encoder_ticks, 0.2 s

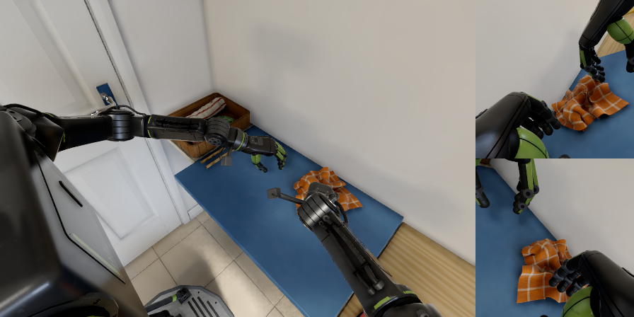R joints 71 40 -98 98 31 -43 64, 545 -110 72, 12 6 -99, 92 37 13, 40, tips 15 19 124, 21 75 126, 4 74 125, -12 75 121, -28 77 109. L joints 48 36 -65 93 41 -34 18, 564 58 97, 26 -22 -94, -72 61 -34, 35, tips 15 -22 124, 21 -72 125, 4 -72 125, -13 -73 122, -28 -75 109. Torso joints 476. Base. Camera 162 -265 669, 44 54 -72, 75 -66 -4
2854,2506,933,3162,2403,1564,2771,40,15,19,124,21,75,126,4,74,125,-12,75,121,-28,77,109,2594,2454,1307,3109,2519,1664,2255,35,15,-22,124,21,-72,125,4,-72,125,-13,-73,122,-28,-75,109,476,0,0,2048

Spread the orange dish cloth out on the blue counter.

2845,2448,951,3121,2407,1479,2822,40,15,19,124,21,75,126,4,74,125,-12,75,121,-28,77,109,2594,2454,1307,3109,2519,1664,2255,36,15,-22,124,21,-73,125,4,-72,125,-13,-73,122,-28,-75,109,476,0,0,2048
